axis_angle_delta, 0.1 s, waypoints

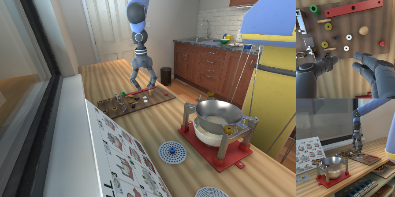R 669 -382 122, 0 0 -100, -96 29 1, 38, tips 0 -31 177, 15 29 178, -15 30 178. Base. Camera 1030 261 455, -44 -75 -49, -84 54 -6

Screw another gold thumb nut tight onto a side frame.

position: 3.0 -7.3 -3.7; rotation: -0.19 -0.19 0.96 1.6; gripper: 3.7; thumb: 0.0 0.1 0.0; index: 0.0 0.1 0.0; middle: 0.0 0.0 0.0
base: -0.1 0.0 0.0
